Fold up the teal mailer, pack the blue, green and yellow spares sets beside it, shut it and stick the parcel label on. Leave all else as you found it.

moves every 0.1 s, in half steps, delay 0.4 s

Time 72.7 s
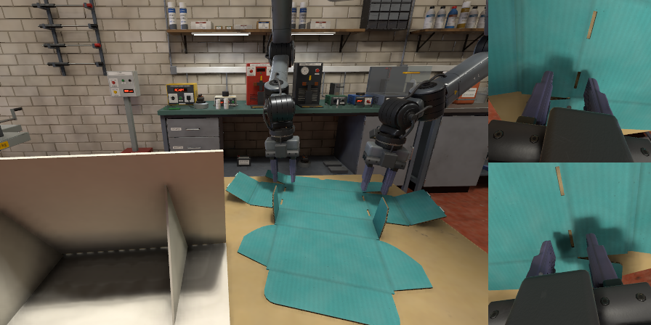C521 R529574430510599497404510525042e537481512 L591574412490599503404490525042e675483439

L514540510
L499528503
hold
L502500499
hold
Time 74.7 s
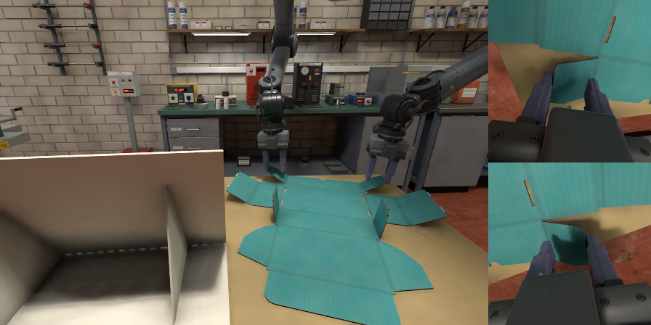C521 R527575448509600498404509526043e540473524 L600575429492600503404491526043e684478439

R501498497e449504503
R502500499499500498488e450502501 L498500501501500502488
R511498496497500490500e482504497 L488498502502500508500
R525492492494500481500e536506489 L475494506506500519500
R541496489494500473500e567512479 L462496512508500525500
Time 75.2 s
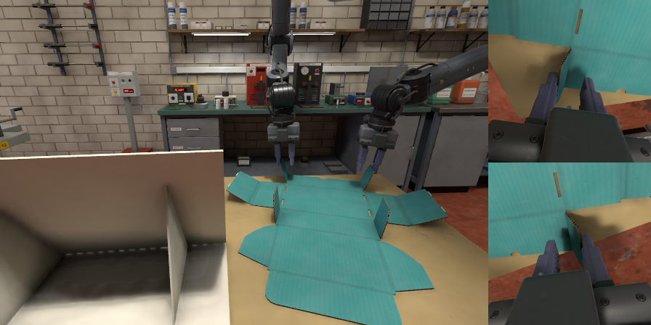C521 R534569446510599497404510526032e535471527 L593569431490599502404489526032e682480438

R553506488493500471500e561516468 L452504515509500529500
R550518486491500471500 L448518514507500529500
R546528488492500473500 L454528512507500529500
R539534490494500475500 L464532511508500527500
R529536491495500476500 L471536507507500523500
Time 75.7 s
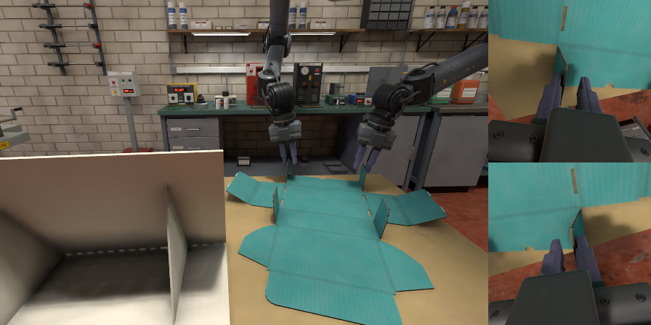C521 R539568445522597494406523525020e536473525 L588568432478597506406477525020e682478444

R519534494495500485500 L478534505505500515500
R511530496 L487530504
R506504498501500502500 L495504504499500498500e494504494
R500468500503500510500 L501468502497500490500
R490442503505500517500 L511442496495500483500
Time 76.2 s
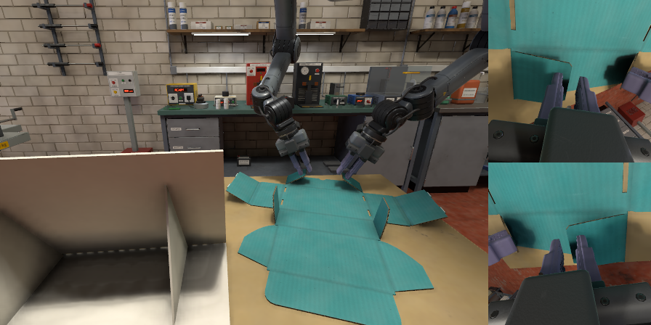C521 R551576442546588488415547523020e540479516 L576575435454588512415452523020e676480447

R479430507507500523515 L523430493493500477515
R469434509508500525500 L531432492494500473500
R466444511508500525500 L535444491494500473500
R473464506506500519500 L525464494494500481500
R490486501 L511486496
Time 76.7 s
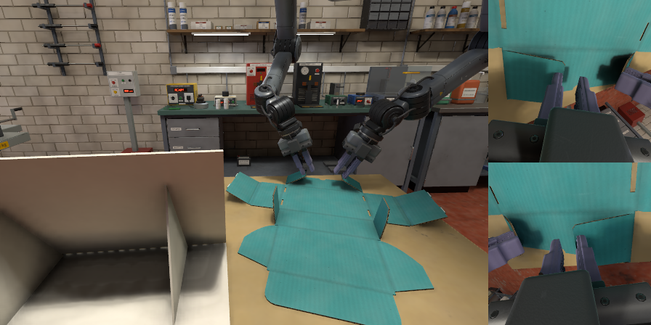C521 R551572442542590489413543523020e542477518 L575572435458590511413456523020e677480447

hold
hold
hold
hold
hold
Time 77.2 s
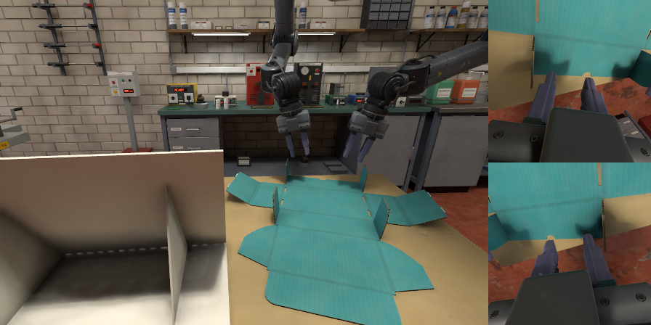C521 R545560443525597494407526525035e541471526 L582560434475597506407474525035e681479444

R502506487497480503540 L504500499497522499540
R503514470496456508540 L510502497492544496540
R502520451495436510540 L515502493489564493540
R505522442493420513540 L519502494487580492540
R506524439492414513534 L522502495487588492540
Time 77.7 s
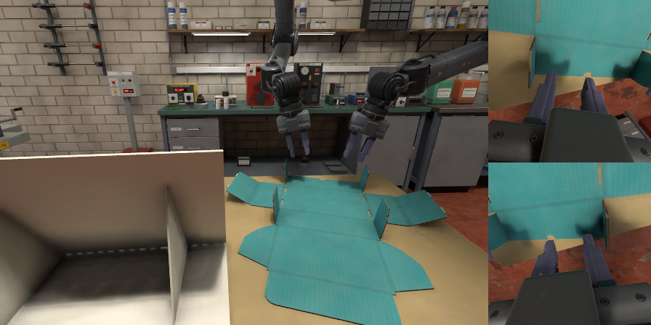C521 R545560444525597494407526525035e541471526 L582560434475597506407474525035e681479444

R504526440492414513500 L522504495487588492532
R505526442492414513500 L520504498487588492500
R506526439492414513500 L520504496487588492500
R508532439493416513500 L520508496487586492500
R508540445493422513500 L518516497487580493500
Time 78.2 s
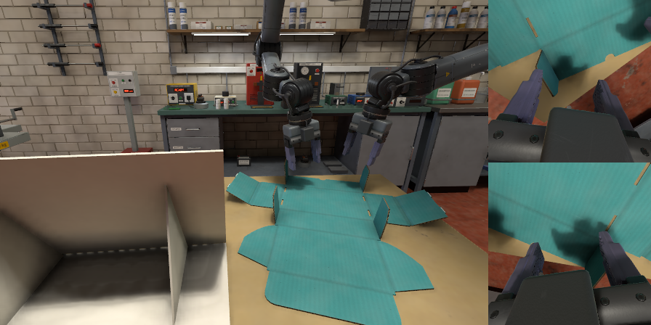C521 R546565431516599501408516463081e521482510 L586560433486599509440485578075e681481432

R503552463494448508500 L511542496492552494500
R499558484497474503500 L504566501497520497500
R501550497500490500500 L501564504
R504536499 L502546499e480504481
R502520499 L502524499
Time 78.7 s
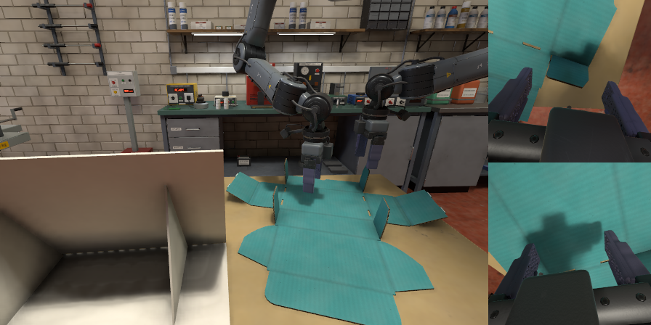C521 R548574414502600501463502407086e503487481 L592562432499600501517499599093e677483414

hold
hold
L500498500500502500500
hold
L501498497
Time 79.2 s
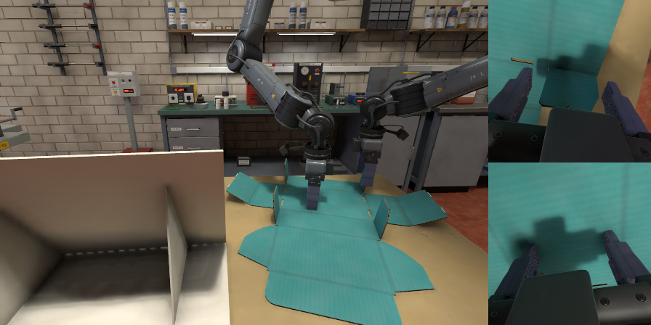C521 R548584412500600500475500403086e500487472 L592576431500600499525501597093e670484406

L499496490
L496490480
L494480475
L494470473
L491464465500498500500
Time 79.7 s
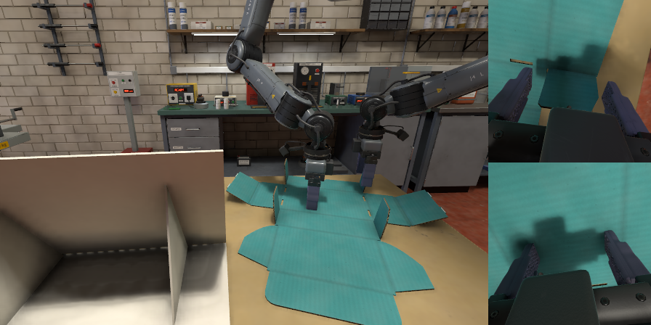C521 R548584412500600500475500403086e500487472 L592576432500600500526500596093e670484406

R501516502500500500500 L490462455498498501497
L488466447
L484474440
L482486436
L480494437494500500477
